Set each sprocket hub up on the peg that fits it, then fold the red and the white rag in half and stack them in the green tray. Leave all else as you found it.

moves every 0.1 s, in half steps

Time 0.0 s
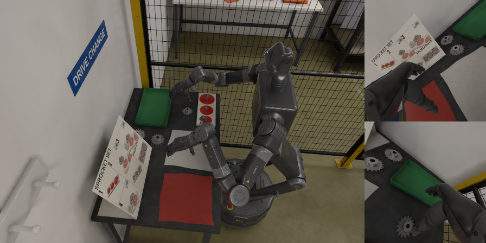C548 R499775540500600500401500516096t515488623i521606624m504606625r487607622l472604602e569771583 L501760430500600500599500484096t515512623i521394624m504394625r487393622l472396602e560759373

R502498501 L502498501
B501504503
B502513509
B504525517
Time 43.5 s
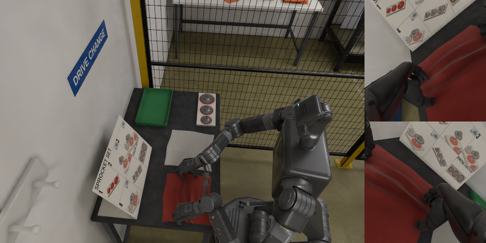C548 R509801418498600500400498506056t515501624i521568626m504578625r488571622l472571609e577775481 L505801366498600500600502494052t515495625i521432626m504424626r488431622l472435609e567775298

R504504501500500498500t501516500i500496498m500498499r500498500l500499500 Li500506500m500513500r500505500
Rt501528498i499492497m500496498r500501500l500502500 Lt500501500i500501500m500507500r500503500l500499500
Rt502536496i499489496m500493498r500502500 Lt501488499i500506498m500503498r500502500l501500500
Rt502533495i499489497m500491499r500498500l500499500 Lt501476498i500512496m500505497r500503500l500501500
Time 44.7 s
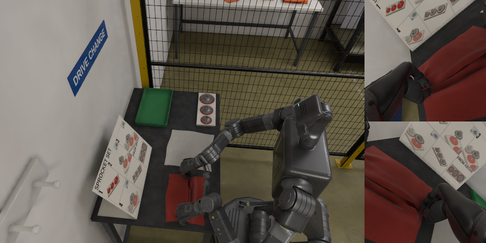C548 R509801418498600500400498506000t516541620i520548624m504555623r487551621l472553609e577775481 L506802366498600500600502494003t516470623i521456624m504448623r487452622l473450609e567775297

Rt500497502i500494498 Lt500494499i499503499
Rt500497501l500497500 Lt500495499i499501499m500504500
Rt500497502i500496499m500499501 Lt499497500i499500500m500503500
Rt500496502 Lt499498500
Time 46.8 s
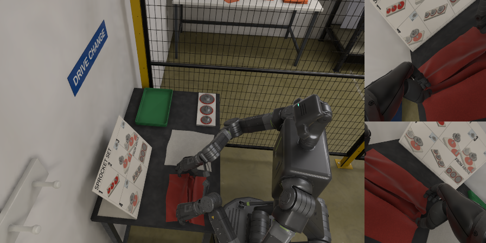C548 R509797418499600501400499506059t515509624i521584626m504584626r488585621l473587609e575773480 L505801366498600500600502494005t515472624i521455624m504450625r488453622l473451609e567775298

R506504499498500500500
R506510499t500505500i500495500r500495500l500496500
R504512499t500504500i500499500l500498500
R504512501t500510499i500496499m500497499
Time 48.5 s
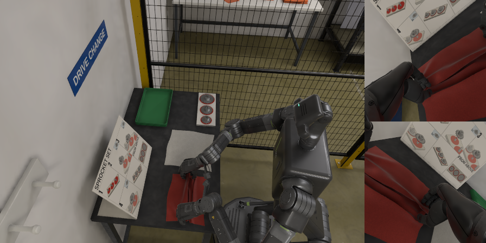C548 R510801418499600500400499506030t515518625i521563626m504564625r488564622l472567609e577775480 L505801366498600500600502494005t515472624i521455624m504450625r488453622l473451609e567775298

Rt501513498i500495498m500499499r500495500l500494500
Rt502525495i500490496m500496498
Rt503533491i499485494m500494497r500496500
Rt502525492m500494498r500497500l500497500
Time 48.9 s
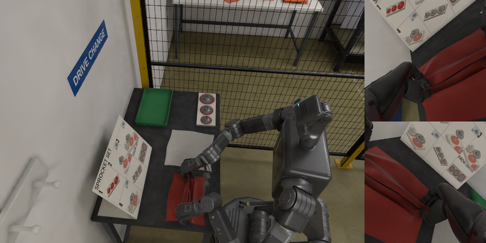C548 R510802418499600500400499506004t517538621i521554623m504560623r488559622l472561609e577775480 L505801366498600500600502494005t515472624i521455624m504450625r488453622l473451609e567775298

R500502502i500491498m500494499r500496500l500496500
Rt501512495r500496500
Rt501511497i500491498r500496500l500497500
R502502501t500508498i499492498m501496500r500496500l500496500
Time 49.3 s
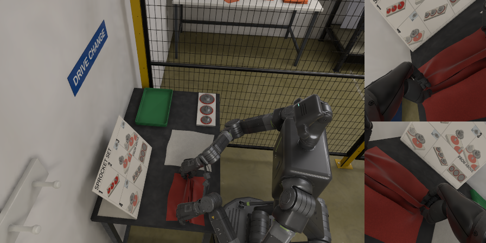C548 R510802418499600500400499506001t517539621i521554624m504557624r488555622l472557610e577775480 L505801366498600500600502494005t515472624i521455624m504450625r488453622l473451609e567775298

Rt499504499i499494499
R502504501t499502500i499495499m500497500r500497500l500496500
R502504501500500500500t499500501i500496500m500498500r500497500
Rt499499501i500497500
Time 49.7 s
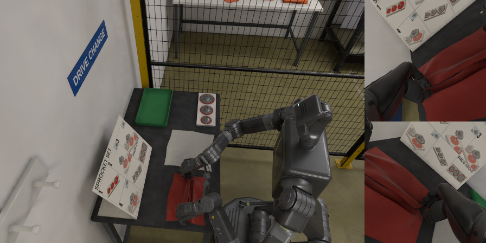C548 R509801418499600500400499506002t516537623i521553625m504556625r487551622l472552610e577775480 L505801366498600500600502494005t515472624i521455624m504450625r488453622l473451609e567775298

Rt499499501i500498500r500498500l501498500
Rm500498500r500498500
Rt499498501
Rl500499500
Rr500499499
R505504503t499498501
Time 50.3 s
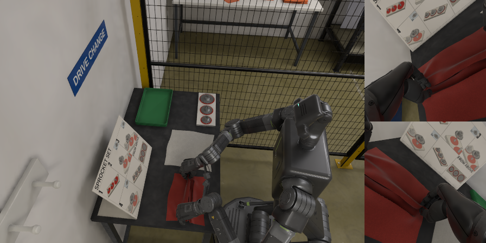C548 R509801418498600500400498506002t517536623i521552625m504555625r487548622l472550610e577775480 L505801366498600500600502494005t515472624i521455624m504450625r488453622l473451609e567775298

R505502503m500499500r500499500l500499499 L504500501
Rt499502500i500496499m500498500 Lt500496500i500501500m500502500
Rt499506498i500494498m500496499r500499500l500499500 Lt500492498i500503499m500503499
R502498501t499507498i500493498 L504496501t500491498i500504499
R504490499 L505490503m500503499
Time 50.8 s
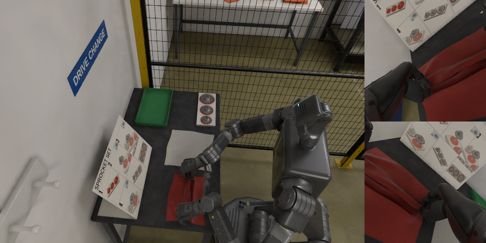C548 R510801418499600500400499506001t517537624i521552626m504554625r487547622l472549609e577775480 L506801366498600500600502494002t515470624i521456624m504451625r488453622l473451609e567775298

R503478497 L503478503i499503499
R502464500t499508498i499493498m500496499 L501464504
R500454502 L503454503
R500446500 L501446504500502500500t501494498m500501499
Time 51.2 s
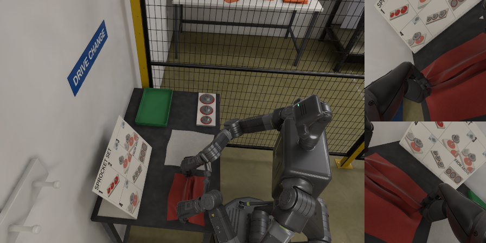C548 R510795418499600500400499506001t516536624i521551626m504552625r487547622l472549609e575773480 L506795367498600500600502494000t515469624i521455624m504453625r488453622l473451609e564774299

R502442500500502500500t500510497i499492497m500496499 L500442502500502498500
R502438501501502498500e470456503 L500438500500502498500
R499436502501502498500e462436515 L500436502500502498500
R493432504500502502500m501496498e462422521 L495432503500502500500
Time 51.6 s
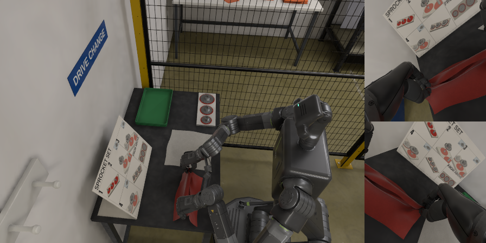C548 R509782417500600500400500507001t516535624i521551626m503552626r487547622l472549609e569764480 L505783367499600500600501493000t515468623i521455624m504453624r488453622l473451609e558770301

R484436504499502506500e468422520 L484432504501502506500
R472436504501500512500e476434512 L470434505501502512500
R464440504502500516500e482456502 L464440504500502516500
R466452502502500516500e489474496 L466452504502500516500
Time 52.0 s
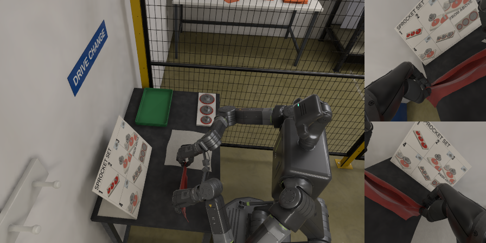C548 R503770418492600501401492508001t516535624i521551626m504552626r487547622l472549609e564751483 L499769367492600500599508492000t515468623i521455624m504453624r488453622l473451609e552766304

R476466502501500512500 L476468503501500512500
R488482503 L488484503
hold
L502498501t501494499
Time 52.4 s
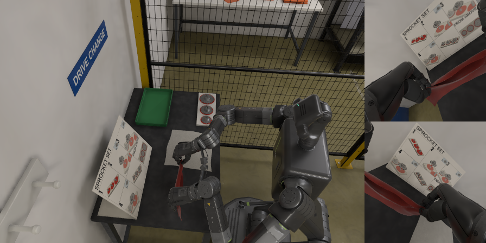C548 R499765418487599502401487508001t516535624i521551626m504552626r487547622l472549609e563749482 L495765367487599501599513492000t515468623i521455624m504453624r488453622l473451609e550765304

hold
hold
hold
R504498501
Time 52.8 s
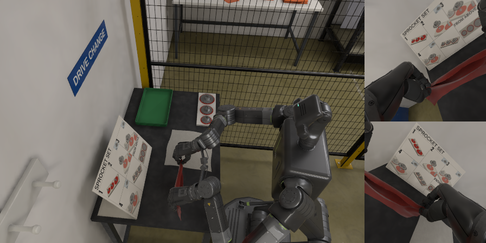C548 R500766418487599502401487508001t516535624i521551626m504552626r487547622l472549609e563749483 L496765367487599501599513492000t515468624i521454624m504453624r488453622l473451609e550765304

hold
hold
hold
hold
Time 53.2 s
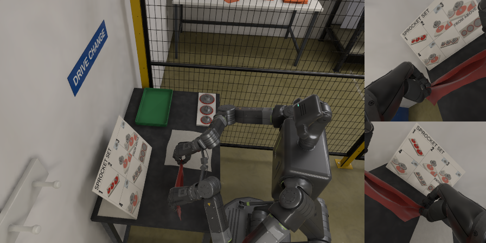C548 R500766418487599502401487508001t516535624i521551626m504552626r487547622l472549609e563749483 L496765367487599501599513492000t515468624i521454624m504453624r488453622l473451609e550765304

hold
hold
hold
hold
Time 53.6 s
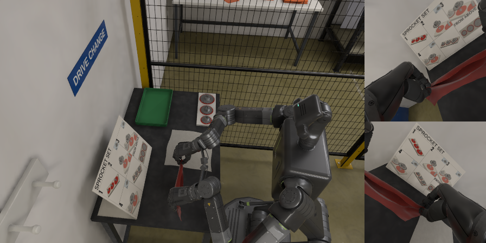C548 R500766418487599502401487508001t516535624i521551626m504552626r487547622l472549609e563749483 L496766367487599501599513492000t515468624i521454624m504453624r488453622l473451609e550765304

hold
B502498499
B508490496
B516480491
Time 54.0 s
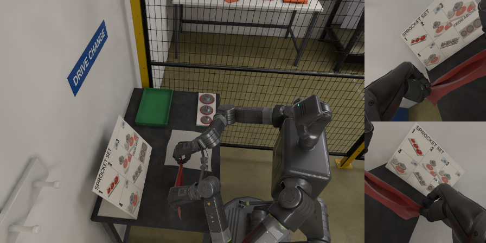C548 R499765419487599502401487508001t516535624i521551626m504552626r487547622l472549609e562749485 L495765369487599501599513491000t515468624i521454624m504453624r488453622l473451609e549765307

R498502511 B524470487
B530461483
R497502507498500500500 B535454480
R499500504 B538451479
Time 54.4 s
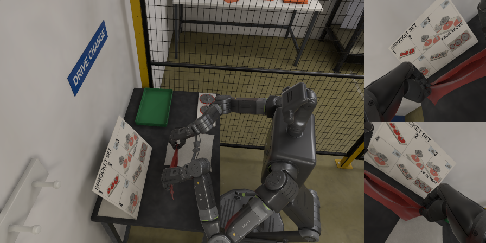C548 R493766445487599502402486513001t516535624i521551626m504552626r487547622l472549609e559749507 L486765395487599501598513486000t515468624i521454624m504453624r488453622l473451609e537765330

B539451479
B537452479
B533456481
B530461483
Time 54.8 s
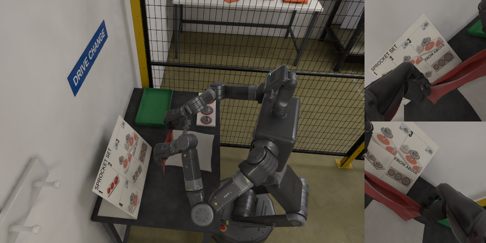C548 R485766477487599503403487519001t516535624i521551626m504552626r487547622l472549609e556749534 L476766428487599502597513480000t515468624i521454624m504453624r488453622l473451609e523765358

B524470487
B516480491
B508491495
hold
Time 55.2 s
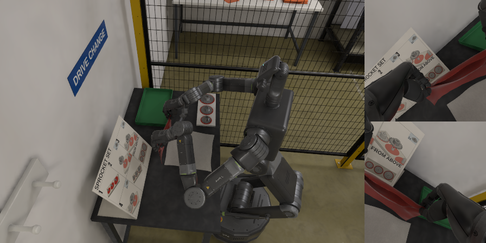C548 R483766494487599503403487522001t516535624i521551626m504552626r487547622l472549609e555749547 L472765444487599502597513477000t515468624i521454624m504453624r488453622l473451609e517764372

hold
hold
hold
L500498508500500500500
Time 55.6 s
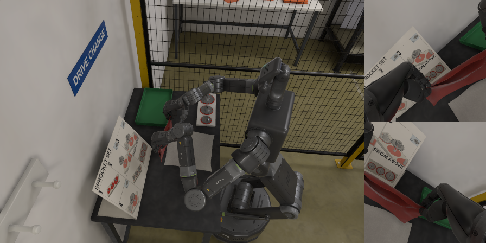C548 R483766492487599503403486522001t516535624i521551626m504552626r487547622l472549609e555749547 L472765442487599503597513478000t515468624i521454624m504453624r488453622l473451609e517765372

hold
hold
hold
hold
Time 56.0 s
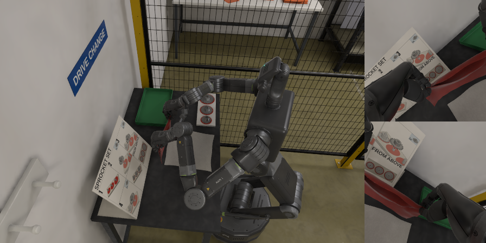C548 R483766492487599503403486522001t516535624i521551626m504552626r487547622l472549609e555749547 L472765443487599503597513478000t515468624i521454624m504453624r488453622l473451609e517765372

hold
hold
R491498533501498506500 L495496532501498506500
R480498564500496510500 L486496565503496512500
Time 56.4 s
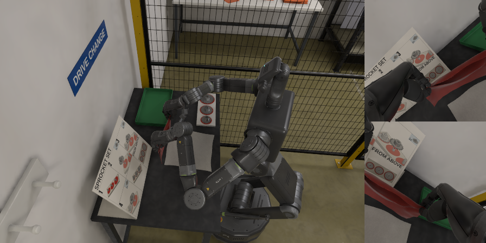C548 R482766494485599504403485521001t516535624i521551626m504552626r487547622l473549609e556750548 L471765444486599503596515478000t515468624i521454624m504453624r488453622l473451609e516765374

R472498593501496514500 L480498593502496516500
R469498606502496518500 L477498606502496518500
R466496609503494520500 L474496609502494518500
R464496609503494520500e548500555 L472496607503494520500
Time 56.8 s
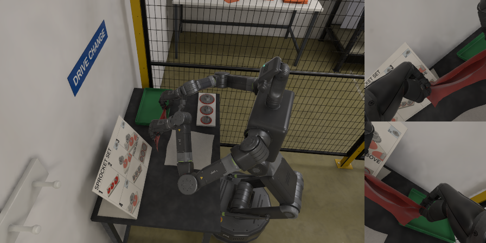C548 R475766515474597504405474518001t516535624i521551626m504552626r487547622l472549609e565751560 L465765465475597504595526482000t515468624i521454624m504453624r488453622l473451609e511767393

R461496606502496518500 L469496606503494520500
R457496605502496518500 L465498605505494519500
R452498604502494518500 L460498604505494519500
R450500602502494518500 L456498601504496518500e497480583
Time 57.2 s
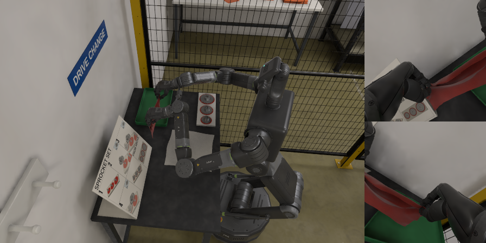C548 R465765537462593505408462513001t516535624i521551626m504552626r487547622l472549609e573751568 L457765488462592504591538486000t515468624i521454624m504453624r488453622l473451609e509766412

R445498599502496518500 L453498599504496518500e499474582
R442496596502496518500 L448498596504494518500e503472585
R440496594504496518500 L448498594504494518500
R439498592504496518500 L448500592504496518500
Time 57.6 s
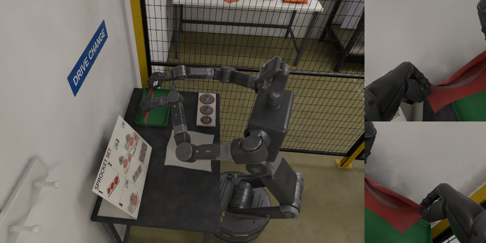C548 R452765558451587505413451510001t516535624i521551626m504552626r487547622l472549609e573749569 L446765509451587504587549491000t515468624i521454624m504454624r488453622l473451609e510760431

R444506585502496516500 L454510585504496516500e517462582
R448514578501496514500 L459524571503498512500e515454573
R469532550 L474538539503498505500e508466541
R488548519502500501500 L492552510502500500500e499482513
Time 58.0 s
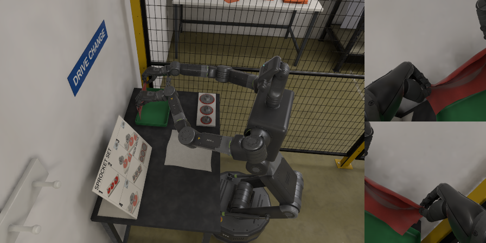C548 R442769575444583504418444507001t516536624i521551626m504552626r487547622l472549609e567745565 L438769524444583504583556493000t515468624i521454624m504454624r488453622l473451609e512751445

R507558496501500496500 L511556493501500496500e492496494
R522554491501500494500 L525550492501500494500e493498489
R537546493500500492500 L537544493502500491500e497508488
R548540495500500492500 L548540495500500490500e502520489
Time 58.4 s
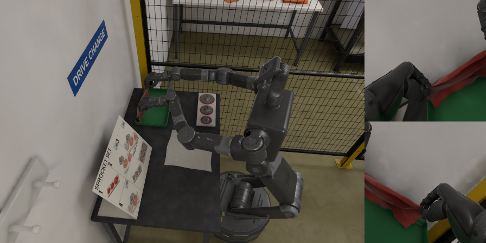C548 R445781574448585504415447506001t516536624i521551626m504552626r487547622l472549609e569750565 L442781524447585504585553493000t515468624i521454624m504454624r488453622l473451609e511752443

R554536494498500492500 L552538492500500490500e504526489
R554538492498500490500 L552538492500500490500
R551534490500500490500 L548534493500500490500
R549534489500500490500 L546534493498500490500
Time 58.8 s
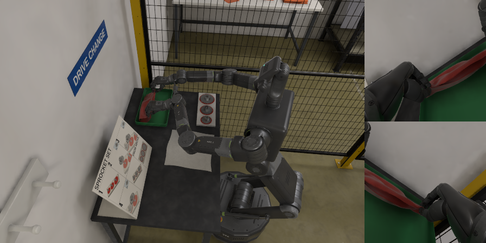C548 R456789574453588504412453507001t516536624i521551626m504552626r487547622l472549609e578755571 L453789523453588504588547493000t515468624i521454624m504454624r488453622l473451609e512757440

R548532493500500490500 L546530493498500490500
R546530493499500488500 L544530494500500490500
R544530494499500488500 L542528494500500490500
R537524493498500490500 L537526493500500490500
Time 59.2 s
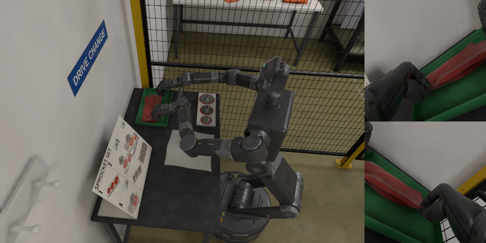C548 R466796573460592504409460507001t516535624i521551626m504552626r487547622l472549609e586758574 L462796522460591503591540492000t515468624i521454624m504454624r488453622l473451609e514762439

R524514497499500494500 L523514495
R509502496
hold
L500498498500500498500
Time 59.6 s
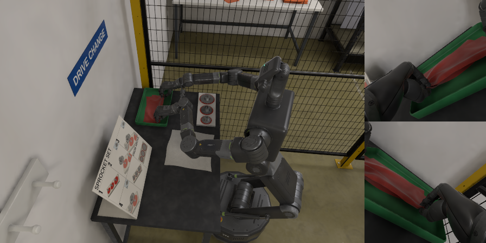C548 R469798572462593503408462508001t516535624i521551626m504552626r487547622l472549609e588759575 L465798522462593503592538492000t515468624i521454624m504453624r488453622l473451609e515764438

hold
hold
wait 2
R499496496 L501498496
R499496494
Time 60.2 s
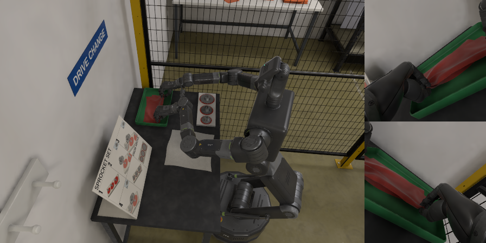C548 R469798572462593503408462508001t516535624i521551626m504552626r487547622l472549609e588759575 L465798522463593503592537492000t515468624i521454624m504453624r488453622l473451609e515763439

hold
hold
hold
Rt499509497i500494498m500498498r500502500l500502500 Li500502499m500499500r500498500l499498500
Rt499502499i500503500m500505499r500508501l499509501 Lt500499499i500493501m500491501r499490501l498492501
